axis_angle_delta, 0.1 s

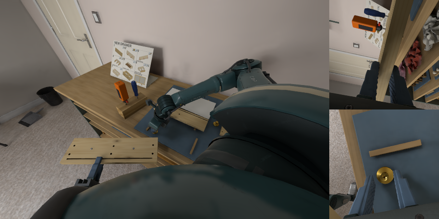R 387 -233 53, 29 11 -95, 34 -94 -1, 30. L 385 43 74, 77 -64 1, 1 0 -100, 18. Base. Head -40 46. Camera 92 -52 548, 53 -45 -72, -64 -77 0

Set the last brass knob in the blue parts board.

right position: -1.4 -2.2 2.3; rotation: -0.40 0.92 0.00 2.2; gripper: 3.4
left position: 0.0 0.0 0.1; rotation: -0.94 -0.35 0.01 0.5; gripper: 0.1
base: 0.0 0.0 0.0
